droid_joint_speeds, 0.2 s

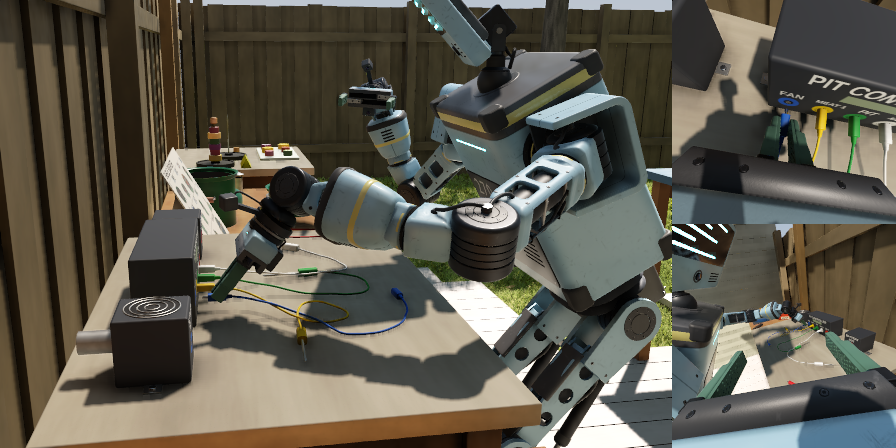R joints 40 45 50 127 -48 87 -23, 325 -340 1157, 35 93 -7, 93 -35 6, 110. L joints 99 42 -66 89 -132 71 44, 697 275 899, 62 0 -78, 0 -100 0, 12. Torso joints 373. Base. Camera 688 1341 1281, -17 -96 -25, -99 17 0

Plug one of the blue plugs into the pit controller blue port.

[0.00, 0.00, 0.00, 0.01, 0.00, 0.00, 0.00, 0.00, 0.02, -0.06, 0.00, -0.13, 0.01, -0.03, -0.07, 1.00, 0.000, 0.000, 0.000, 0.00]
